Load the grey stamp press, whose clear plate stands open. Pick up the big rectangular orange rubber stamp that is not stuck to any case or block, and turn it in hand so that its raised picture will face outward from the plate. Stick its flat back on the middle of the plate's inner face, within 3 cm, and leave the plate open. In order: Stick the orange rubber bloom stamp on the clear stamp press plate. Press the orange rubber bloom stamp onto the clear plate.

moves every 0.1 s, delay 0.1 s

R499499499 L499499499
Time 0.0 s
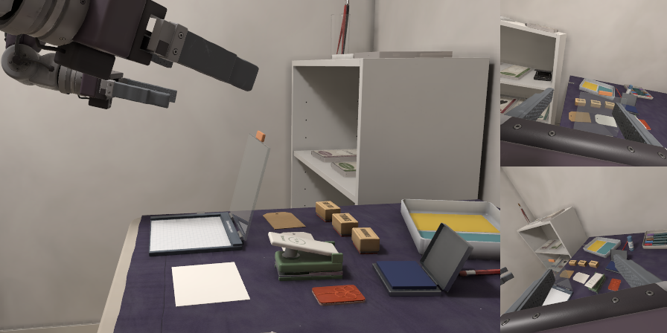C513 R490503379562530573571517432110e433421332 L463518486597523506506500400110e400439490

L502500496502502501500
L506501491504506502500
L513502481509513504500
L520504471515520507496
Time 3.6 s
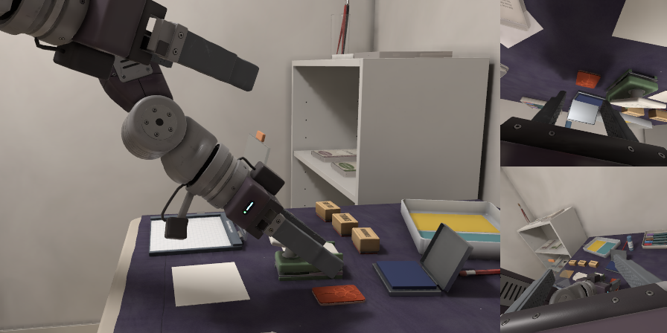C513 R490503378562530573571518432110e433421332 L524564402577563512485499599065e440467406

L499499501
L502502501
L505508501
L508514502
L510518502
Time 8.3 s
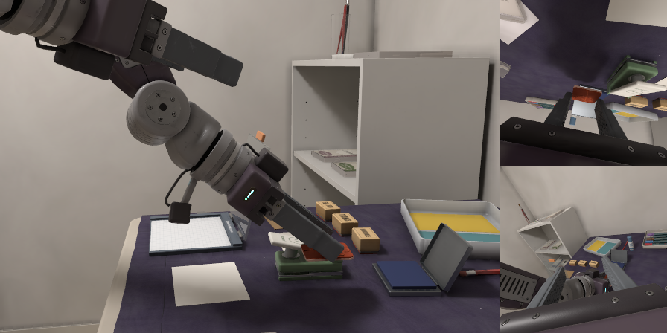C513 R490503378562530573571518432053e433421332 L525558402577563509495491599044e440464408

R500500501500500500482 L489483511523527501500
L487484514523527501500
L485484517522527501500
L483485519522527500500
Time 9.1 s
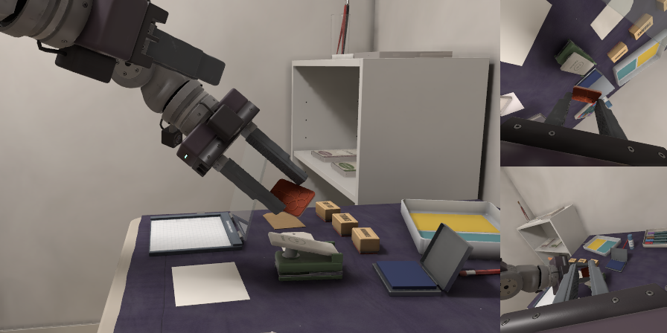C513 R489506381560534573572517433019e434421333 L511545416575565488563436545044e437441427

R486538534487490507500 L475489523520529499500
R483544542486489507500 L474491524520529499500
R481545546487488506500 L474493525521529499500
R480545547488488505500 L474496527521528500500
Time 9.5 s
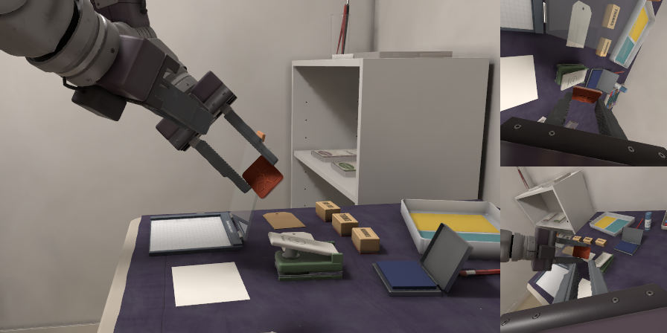C513 R483524397545551573581512442019e440426346 L501541426568570478571429496044e432434439

R479543548490488504500 L474498528521528500500
R479540549492488502500 L476501531522527501500
R480539549494489501500 L478505534523526502500
R480538549495489499500 L482509536524526502500
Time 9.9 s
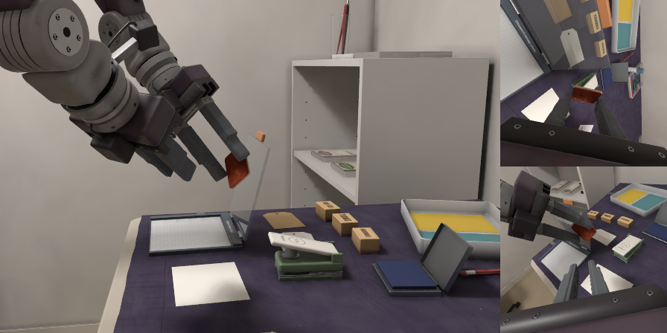C513 R475541417530562573589509455019e444436364 L491542439558578476560439448044e427430448

R480538549496490498500 L485511538525525503500
R481538548497491498500 L490513540526524504500
R482538544497491497500 L494515539526522504500
R485536538498493496500 L500515534523519504500
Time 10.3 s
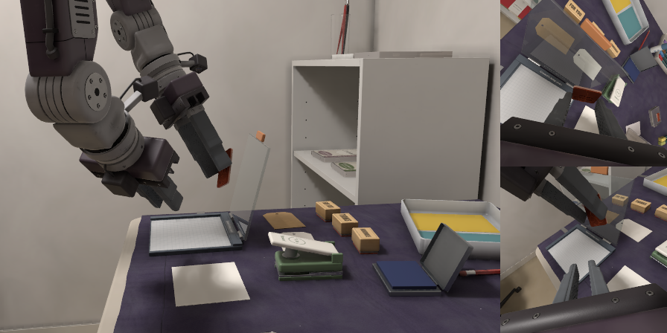C513 R467558437522565573595504468019e442451381 L486547455547588487538467413044e427431453

R489534530498495496500 L503512527520516504500
R494530518 L504508518515511503500
R498525507500499499500 L503504509509507501500
R500517501 L501502503504503500500
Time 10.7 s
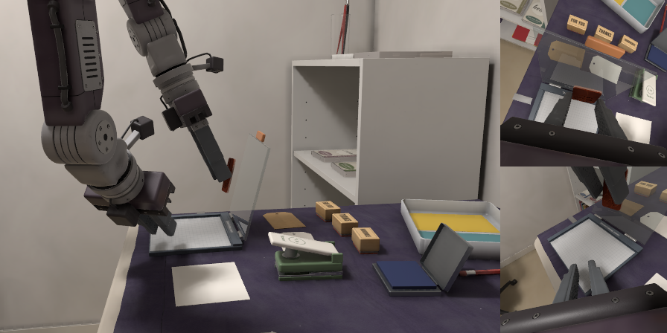C513 R463570446520566572596500473019e440461388 L487552463541591498523488403044e429434454

R500510499
R500504499
R499504498
hold
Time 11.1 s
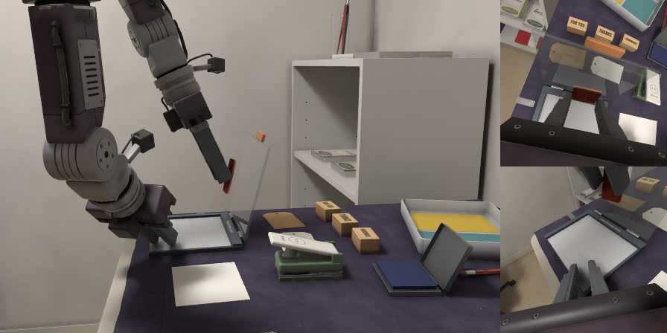C513 R464573447521565573596500473019e441466389 L487552464541591500521490403044e429435454

hold
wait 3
L500499498
hold
hold
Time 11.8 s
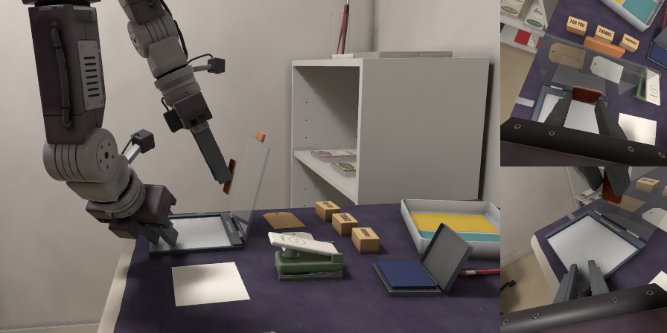C513 R464573447521564574596500473019e441466389 L487552464541591499521490403044e429435453

hold
L505501501500500500509
L511502502
L513503502
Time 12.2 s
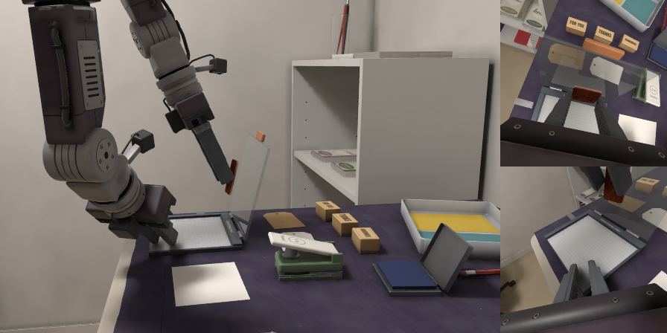C513 R464573447521564574596500473019e441466389 L489553464541591499521490403044e430436453

L513502502
L511501502
L508501501501500499500
L506500501
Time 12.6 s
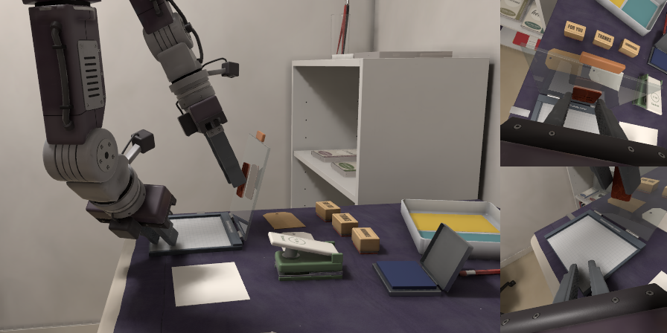C513 R464573447521564574596500473019e441466389 L494554465541591499521490403044e432438454

hold
L501499500
hold
hold
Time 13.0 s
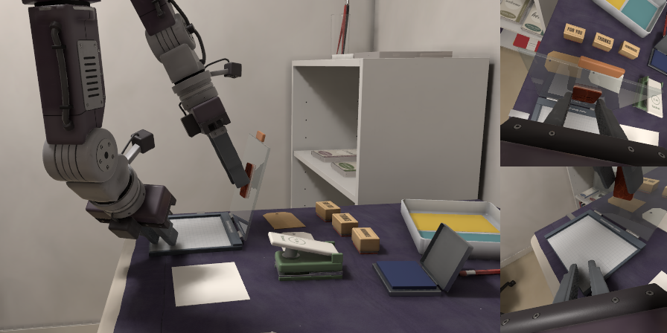C513 R464573447521565573596500473019e441466389 L495554465542591500521490403044e432439454

L501499500500500500516
hold
hold
hold
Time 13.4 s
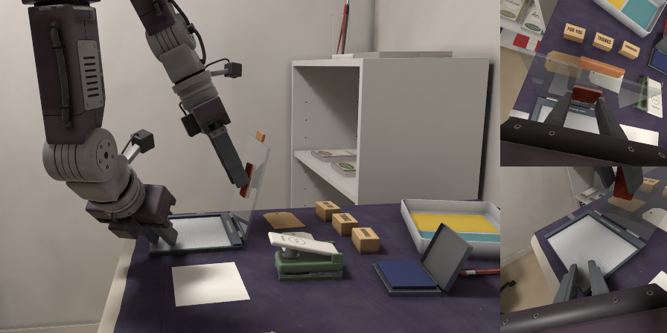C513 R464573447521565573596500473019e441466389 L495554465542591500521490403044e433439454

hold
L500500499
hold
hold
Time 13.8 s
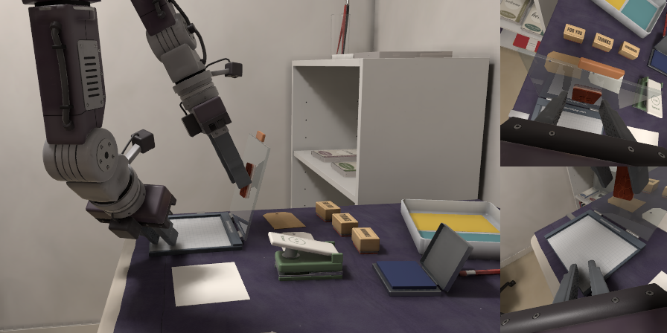C513 R464573447521565573596500473019e441466389 L495554465542591500521490403060e433439454

hold
L496499499500500501503
R499503498 L490497498500500501507
R499497497 L483492497500500502500
R498489494 L477486496500500502509
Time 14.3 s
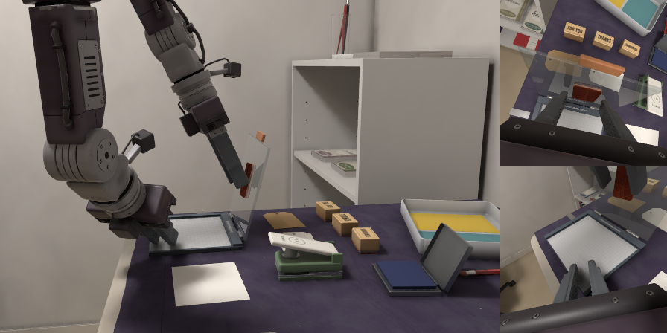C513 R464573447521565573596500473019e441466389 L493554465541591500521490403065e432438453

R497477485 L474478495
R495471473499500499500 L475471495500500500505
R493473465 L479469495
R492479464500501500500 L483473495500500499500
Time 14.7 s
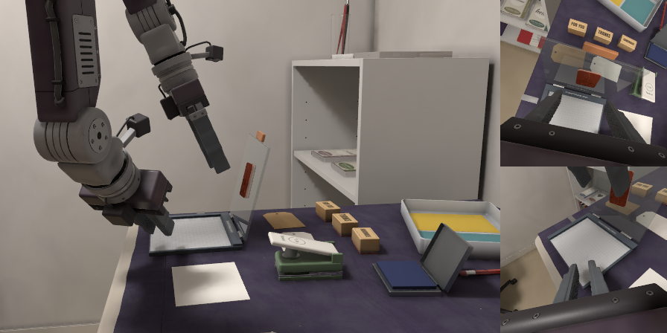C513 R463565441521566572596500473019e441458386 L485545464540592500521491403079e425429452

R493486471 L489481496500500499500
R495492481 L494488498500500499500
R497497491
L498498500500500500503
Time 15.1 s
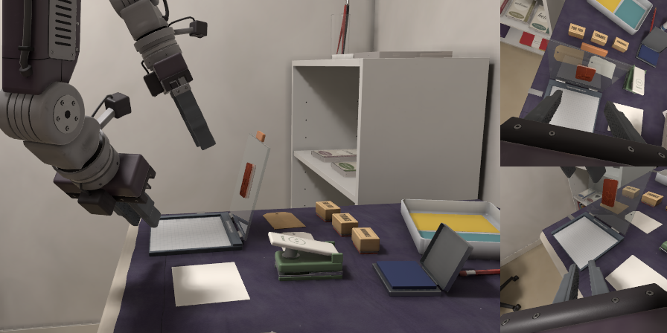C513 R460559429522566572596499472019e444451379 L480536462541591500521490403079e418421450

R499499499
hold
hold
hold
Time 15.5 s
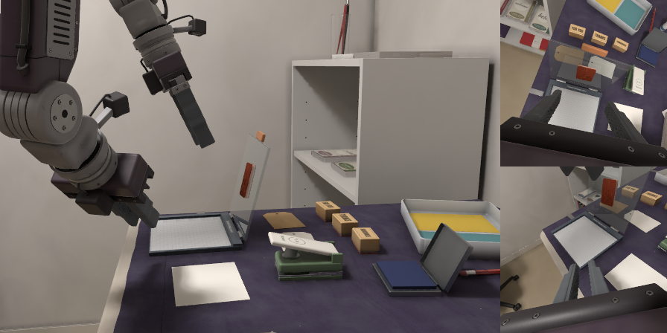C513 R460559428522566572596500472019e444450378 L480536462541591500521490403082e418421450

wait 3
R499499499500500499500
hold
hold
R499499499
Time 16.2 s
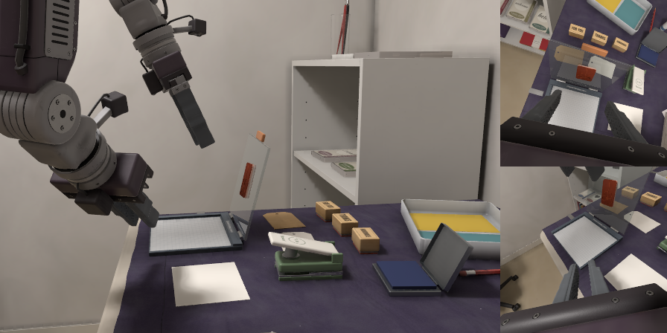C513 R460559428522566572596499472019e444450378 L480536462541591500521490403082e418421450

hold
hold
hold
hold
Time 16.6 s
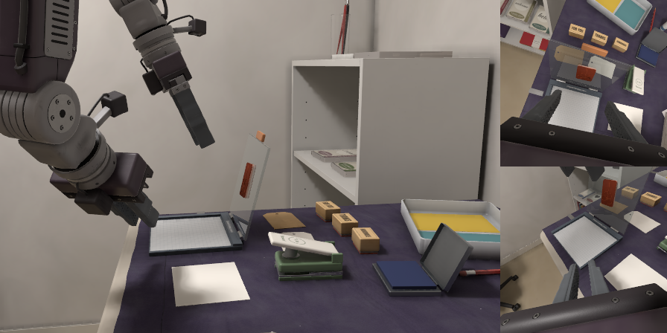C513 R460559428522566572596499472019e444450378 L480536462541591500521490403082e418421450

hold
hold
hold
hold
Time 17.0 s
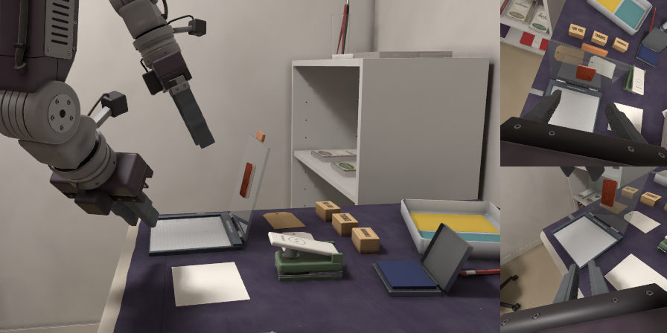C513 R460559428522566572596499472019e444450378 L480536462541591500521490403082e418421450

done
